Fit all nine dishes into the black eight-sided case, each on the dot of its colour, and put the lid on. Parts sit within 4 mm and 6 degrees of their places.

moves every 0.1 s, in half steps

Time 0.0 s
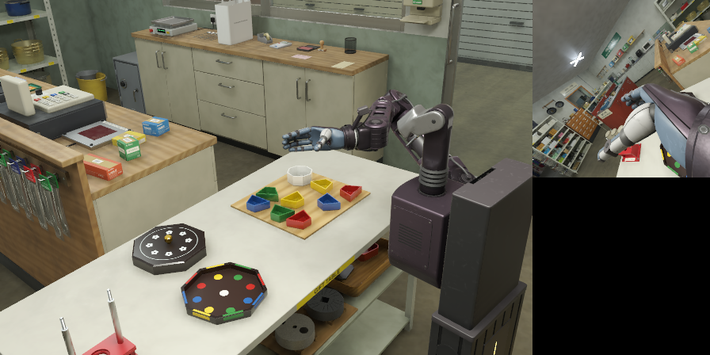C527 R517631549431501427427500569081t513490603i518589604m503590605r489590602l476588586e589640625

R500500497
B500498502
B499491508
B497482517
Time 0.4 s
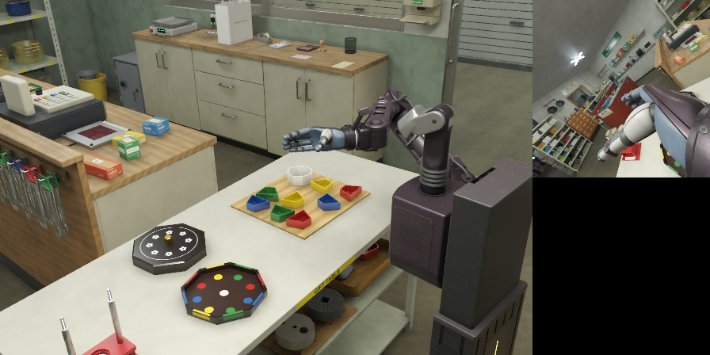C527 R518631548432501426426500568081t513490603i518589604m503590605r489590602l476588586e589640625

B496472525
B495463533
B494456540
B493449546
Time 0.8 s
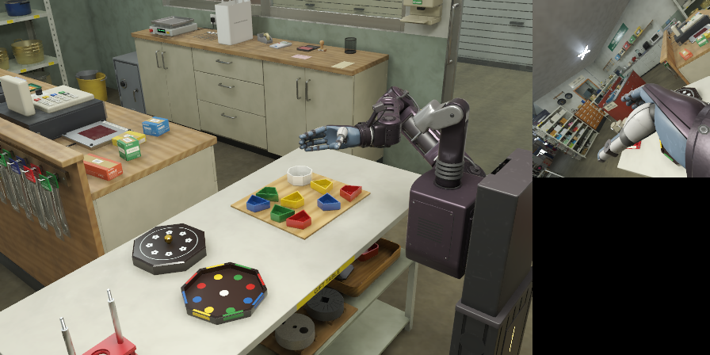C527 R530631549440501420420500560081t513490603i518589604m503590605r489590602l476588586e592640632

B493444551
B493439555
B493435558
B493434559
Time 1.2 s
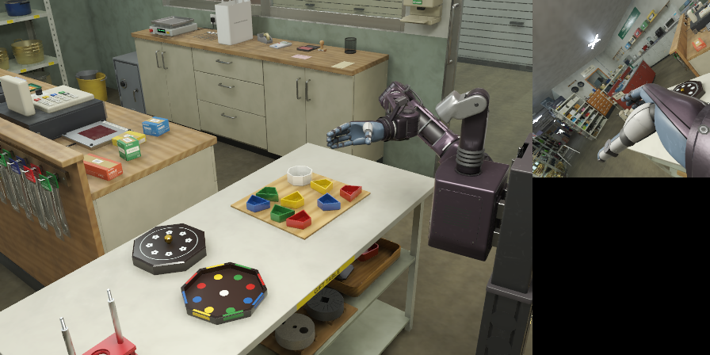C527 R546631552452501412412500548081t513490603i518589604m503590605r489590602l476588586e596640644

B493433561
R497500499 B493433561
B493435559
B493440554
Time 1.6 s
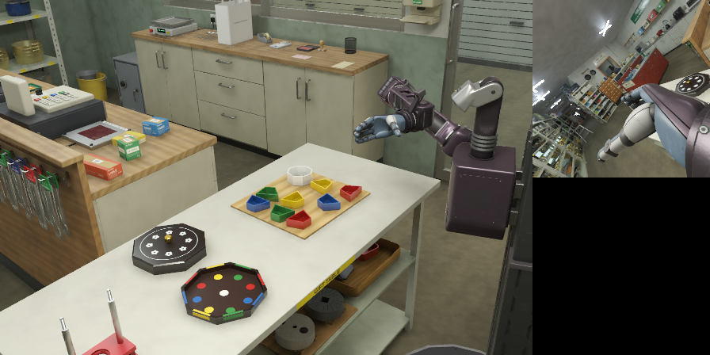C527 R565631560469500405405500531081t513490603i518589604m503590605r489590602l476588586e597640659

B493444551
B494449546
B494456540
B495464533
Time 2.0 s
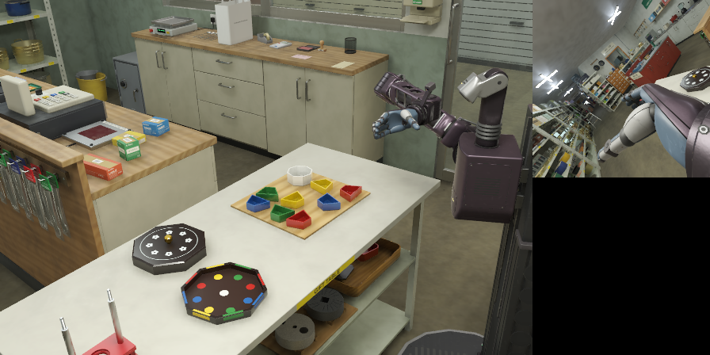C527 R580631568484500401401500516081t513490603i518589604m503590605r489590602l476588586e597640670

B496473525
B497481518
B499490509
hold
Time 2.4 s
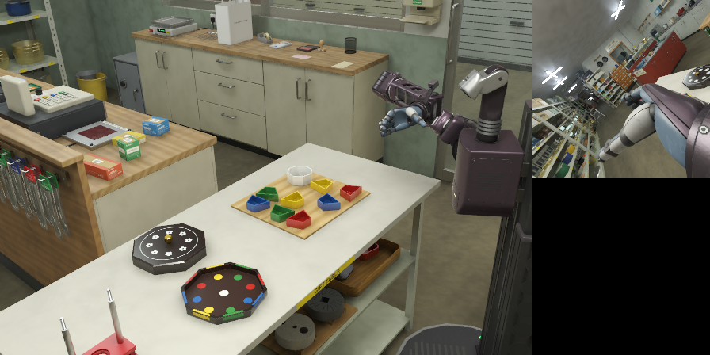C527 R584631571488500401401500512081t513490603i518589604m503590605r489590602l476588586e596639674

hold
hold
hold
hold
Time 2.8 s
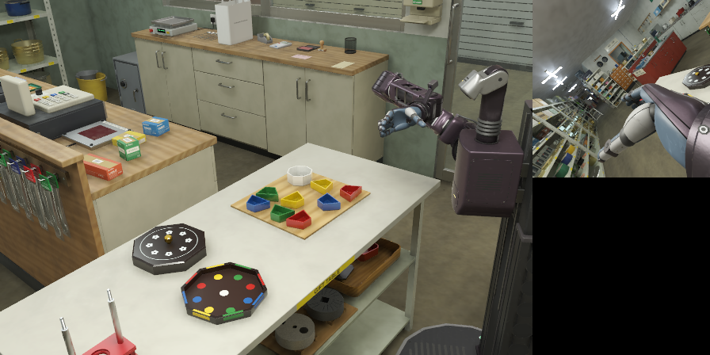C527 R584631571488500401401500512081t513490603i518589604m503590605r489590602l476588586e596640674

E490500
E466498
E432497
E401495
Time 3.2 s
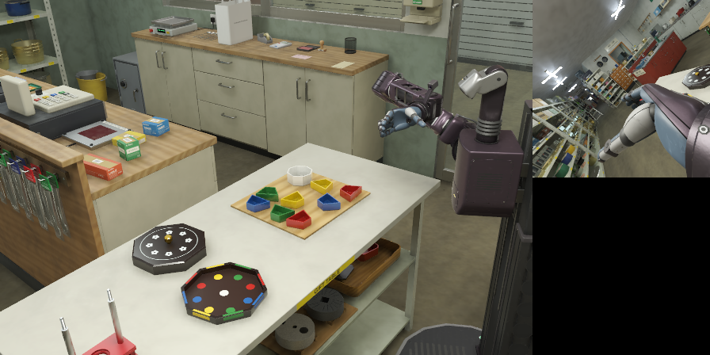C527 R584631571488500401401500512081t513490603i518589604m503590605r489590602l476588586e596640674

E382495
E379494
E395495
E426497
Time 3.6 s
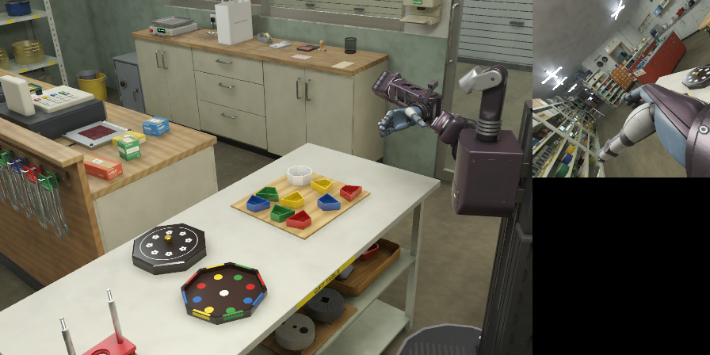C527 R584631571488500401401500512081t513490603i518589604m503590605r489590602l476588586e596640674

hold
hold
hold
hold
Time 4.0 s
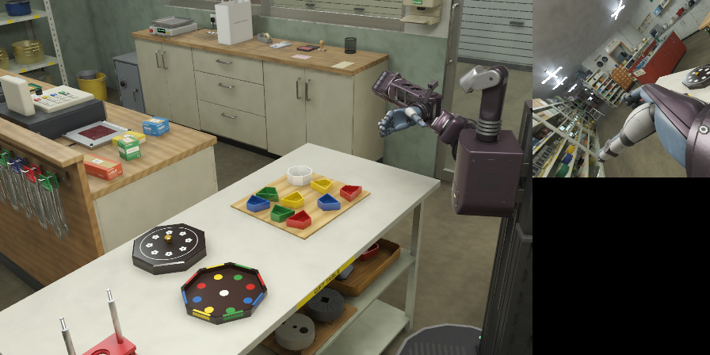C527 R584631571488500401401500512081t513490603i518589604m503590605r489590602l476588586e596640674

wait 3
Rm500499500
Ri498500500m500484499r500491501l500498501
Ri496500500m500463488r500464495l502480506
Ri496500500m501453468r502446473l505455497
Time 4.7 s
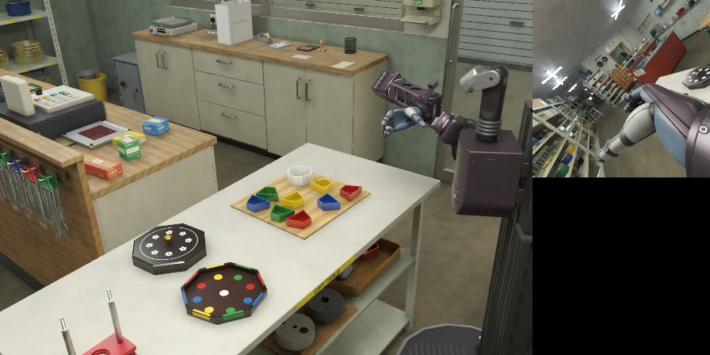C527 R584631571488500401401500512073t513490603i515589604m503562599r489566601l477576590e596640674

Ri497500500m502464463r502456456l506448473
Rm501484473l504467460
Rm501496488
Rm500499494l500500488
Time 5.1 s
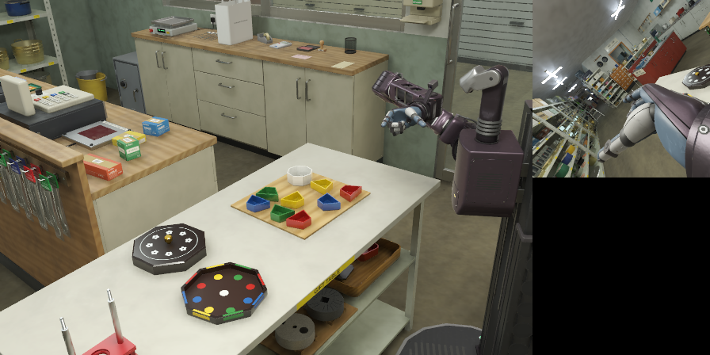C527 R584631571488500401401500512061t513489603i513589604m505537566r491533560l482533553e596640674

Rt500501500i500499500m500500496r500501495l500501496
Rt500503501i500498501
R500498497t500512503i500488503m500500497l501500498
Rt500502501i500498501m500500499l500500499
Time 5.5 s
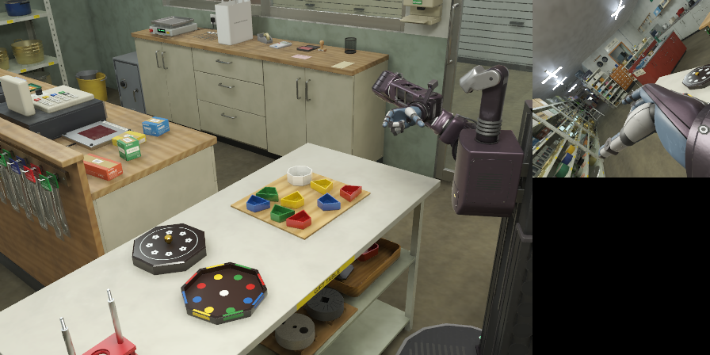C527 R583631571488500401401500512051t513496605i513582606m505537562r491534555l482533550e596640674

hold
Rm500500501
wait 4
R501500496
hold
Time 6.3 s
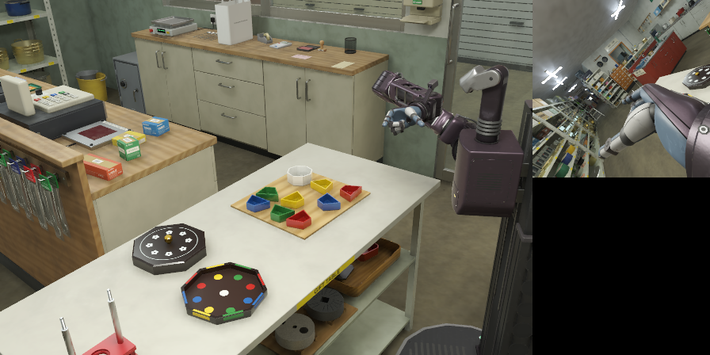C527 R584631571488500401401500512056t513493604i513585605m505537562r491534555l482533550e596639674

R501500496
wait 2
R500500497
R487502504499504493500
R461512523494510477500
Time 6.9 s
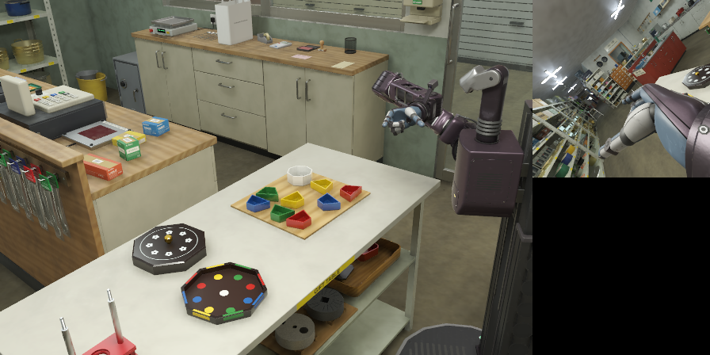C527 R583631570488500401401500512056t513493604i513585605m505537562r491534555l482533550e596640674

R425526550487520456500e499530535
R390548580477532435500e502544552
R368576611467542414500e507558566
R361608641458550397500e515574576
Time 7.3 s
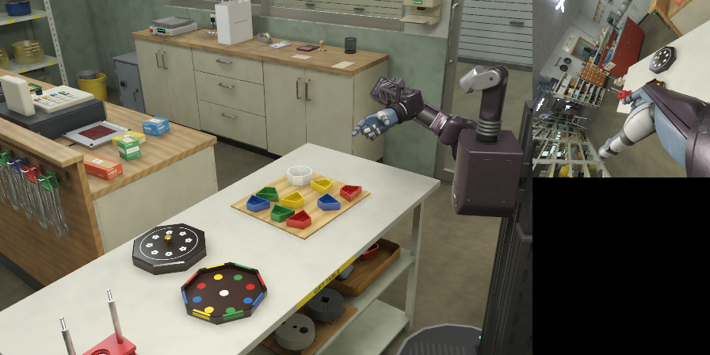C527 R561640586466495406416546528056t513493604i513585605m505537562r491534555l482533550e596649684

R372638666450558383500e525584583
R395668686441568372500e539588586
R432688691436574369500e551588582
R471698691429580367500e567592580
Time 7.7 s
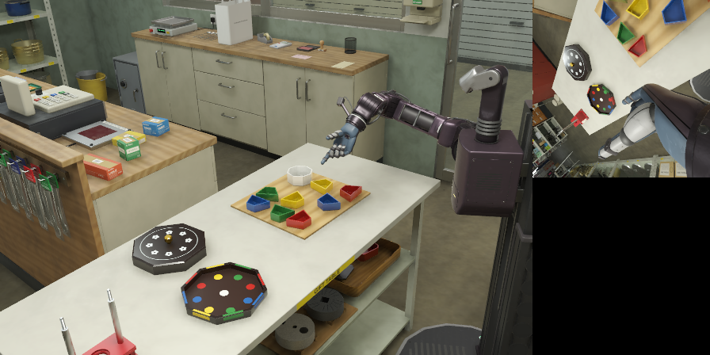C527 R538674625428510431498599516056t513493604i513585605m505537562r491534555l482533550e604667702

R514690680427582372500e578584572
R543676667429584379500e588572565
R563648647433580391500e591556553
R573620625437576404500e589542543
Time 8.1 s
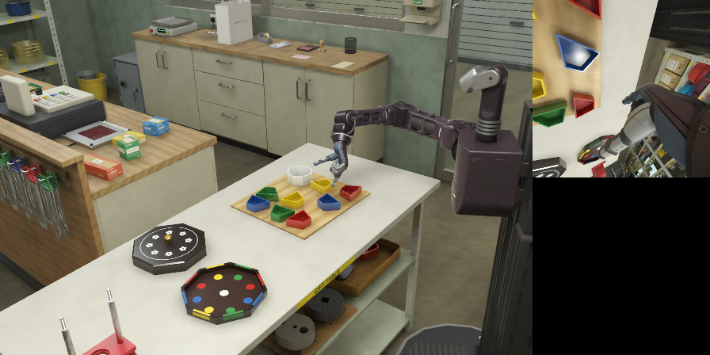C527 R544712661422551463563559449056t513493604i513585605m505537562r491534555l482533550e621682715

R571590604447568420500
R563568584457558435500
R550546563467544454500
R536528541479530470500
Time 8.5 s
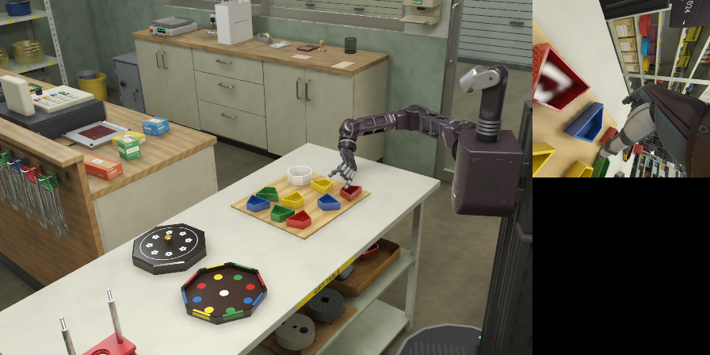C527 R557727679438573472551511415056t513493604i513585605m505537562r491534555l482533550e636687721

R517510517490514487500
R504502504
hold
hold
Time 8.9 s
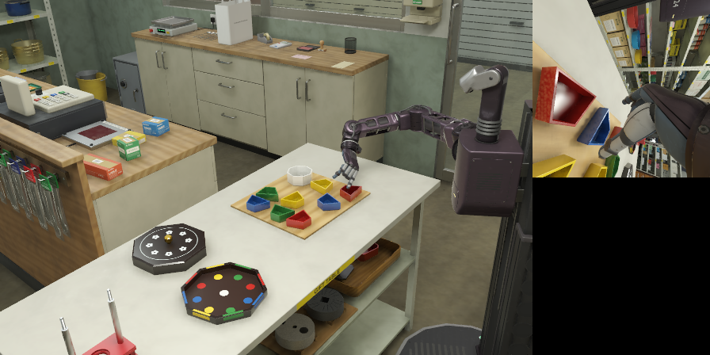C527 R560730683442576472543500410056t513493604i513585605m505537562r491534555l482533550e638688721

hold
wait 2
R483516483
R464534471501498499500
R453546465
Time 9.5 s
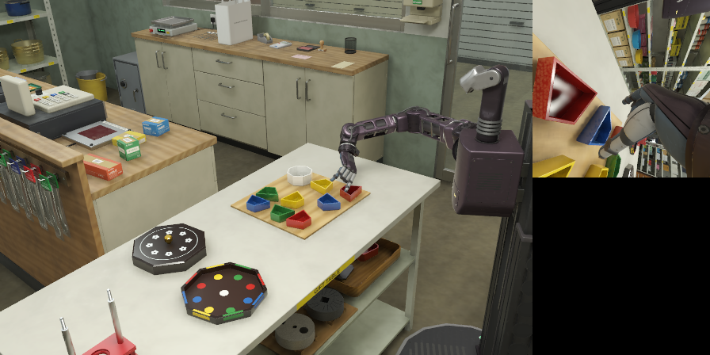C527 R557733680442577472544500410056t513493604i513585605m505537562r491534555l482533550e634689720

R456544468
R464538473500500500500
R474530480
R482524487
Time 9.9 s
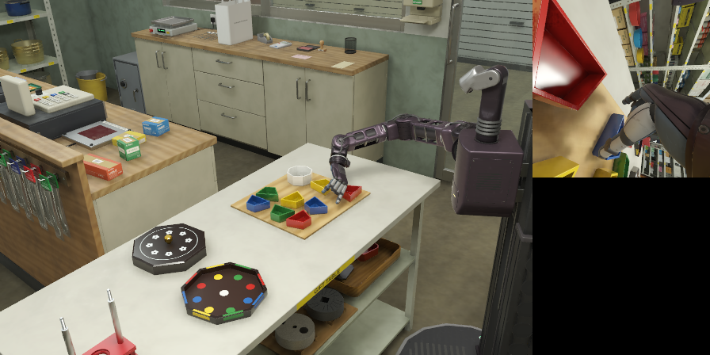C527 R549741675443577471545500411056t513493604i513585605m505537562r491534555l482533550e625694716

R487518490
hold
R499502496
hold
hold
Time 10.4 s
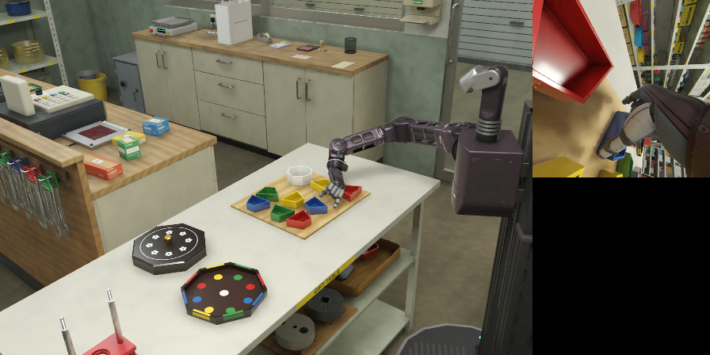C527 R547744674443577472544500410056t513493604i513585605m505537562r491534555l482533550e623695714

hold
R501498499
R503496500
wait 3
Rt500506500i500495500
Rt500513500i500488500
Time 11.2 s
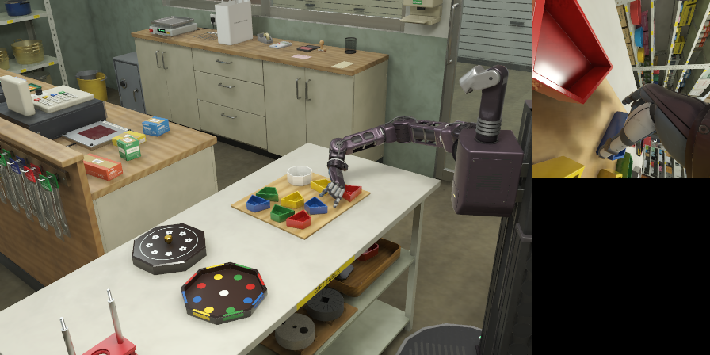C527 R547743674443577472544500410056t513493604i513585605m505537562r491534555l482533550e623695714

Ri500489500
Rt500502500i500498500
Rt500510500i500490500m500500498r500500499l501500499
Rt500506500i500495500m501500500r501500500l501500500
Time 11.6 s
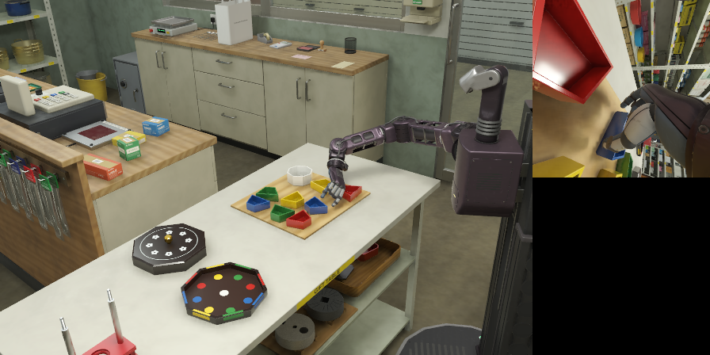C527 R547743674443577472544500410039t513504605i513574606m505537562r491534555l482533550e623695714

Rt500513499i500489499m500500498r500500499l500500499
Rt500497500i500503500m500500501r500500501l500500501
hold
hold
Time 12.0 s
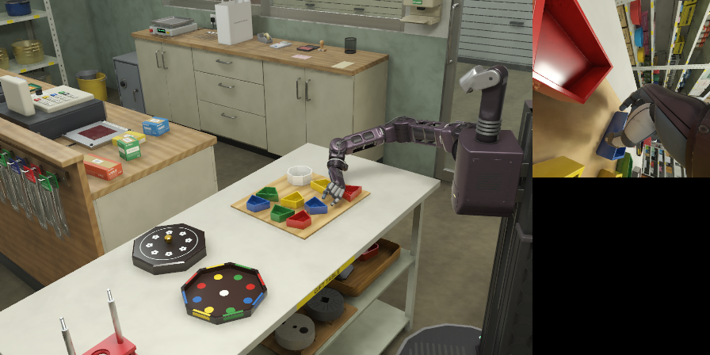C527 R547743674443577472544500410029t513511605i513568605m505537561r492534555l482533550e623695714

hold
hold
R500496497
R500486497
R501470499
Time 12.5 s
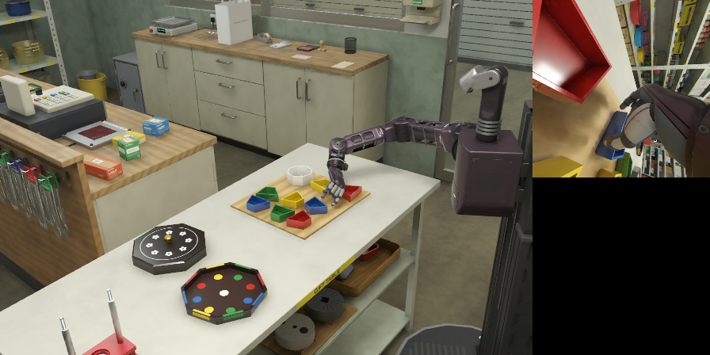C527 R547743674443577472544500410035t513506605i513572606m505537562r492534556l482533550e623695714

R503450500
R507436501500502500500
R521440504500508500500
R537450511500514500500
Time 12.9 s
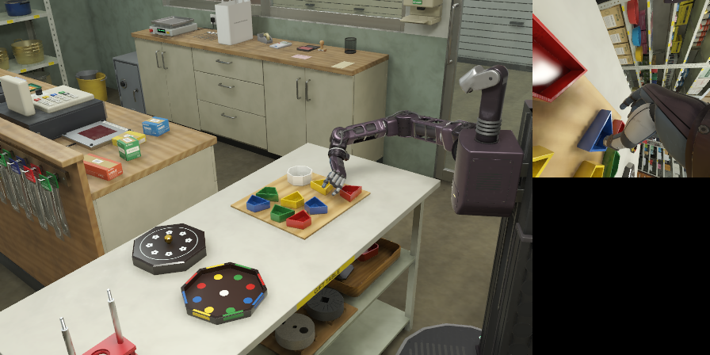C527 R548731675442577473542500409035t513506605i513572606m505537562r492534556l482533550e626690717

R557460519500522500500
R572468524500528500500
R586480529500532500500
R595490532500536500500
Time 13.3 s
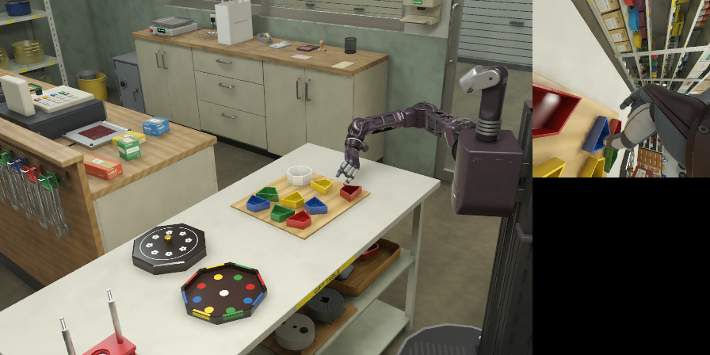C527 R560725680438577483527500404035t513506605i513572606m505537562r492534556l482533550e645685723

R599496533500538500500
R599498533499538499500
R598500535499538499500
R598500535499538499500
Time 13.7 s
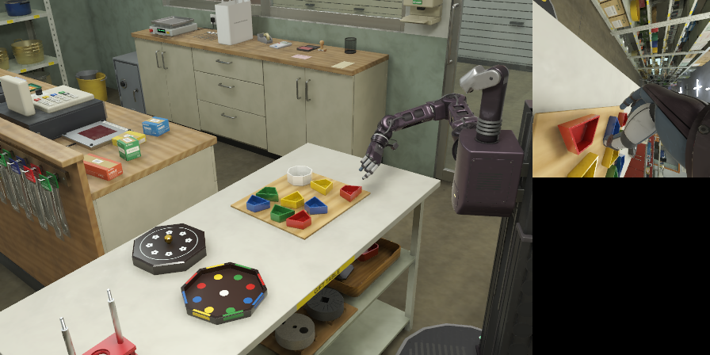C527 R583724689436577502497500400035t513506605i513572606m505537562r492534556l482533550e673677723

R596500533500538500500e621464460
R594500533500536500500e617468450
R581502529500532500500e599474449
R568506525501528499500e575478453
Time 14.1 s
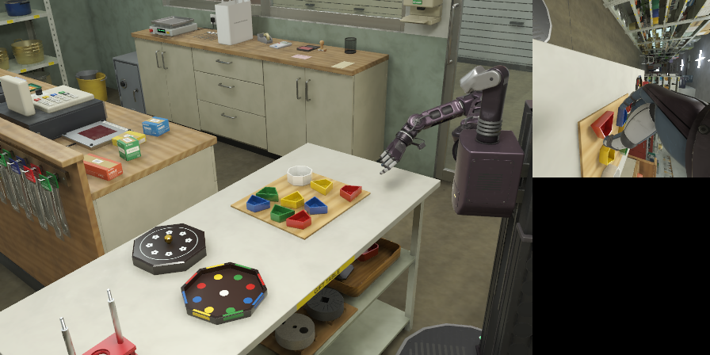C527 R602725696438577518472500404035t513506605i513572606m505537562r492534556l482533550e696670713

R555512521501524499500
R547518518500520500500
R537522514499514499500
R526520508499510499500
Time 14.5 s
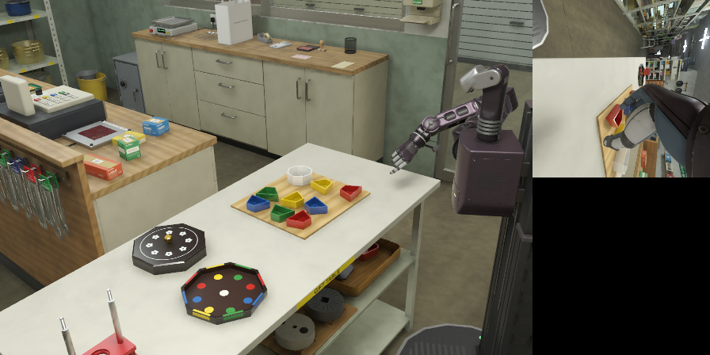C527 R612728701442577527458500409035t513506605i513572606m505537562r492534556l482533550e707668706

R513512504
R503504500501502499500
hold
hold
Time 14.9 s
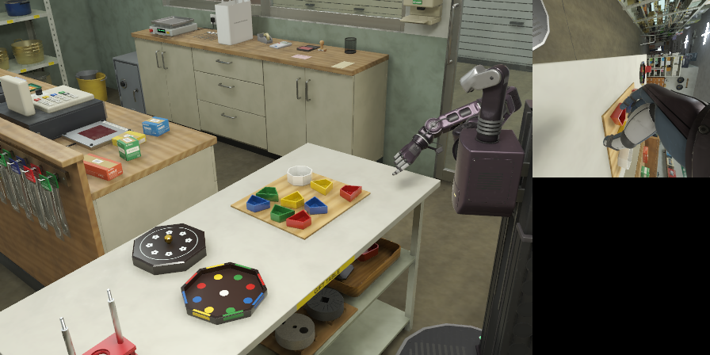C527 R614729701443577528455500411035t513506605i513572606m505537562r492534556l482533550e708668705

hold
R499500499
R491494494500498500500t500491500i500510500
R482480487500492500500
R466472475500486500500
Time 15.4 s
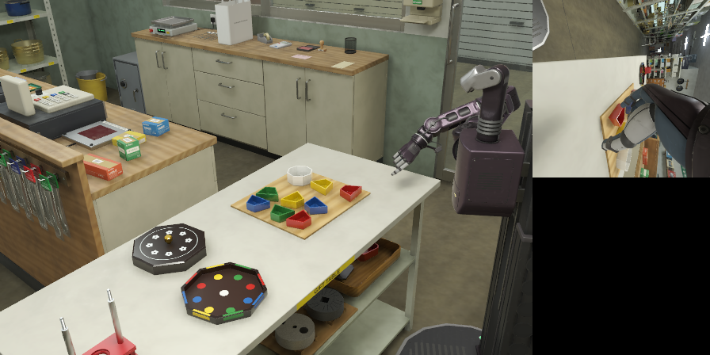C527 R613728700442577527458500409046t513500605i513579606m505537562r492534556l482533550e707667706

R449472464500478500500
R432480449499470501500
R416490440499464501500
R408498434499462501500
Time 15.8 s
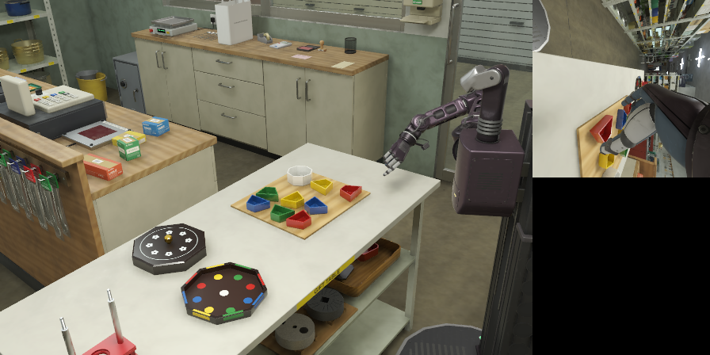C527 R600724691438577515476499403049t513497605i513581606m505537562r492534556l482533550e693669715

R405500431497460500500
R405500431497460500500
R405498431499460501500
R405498431499460501500
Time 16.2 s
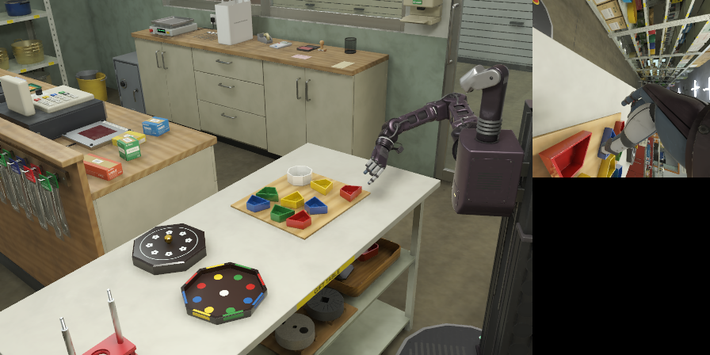C527 R580724677436577495505498400049t513497605i513581606m505537562r492534556l482533550e666679724

R408498431499460501500
R408500431499460501500e363534485
R408502431500460500500e363528471
R413504437500464500500
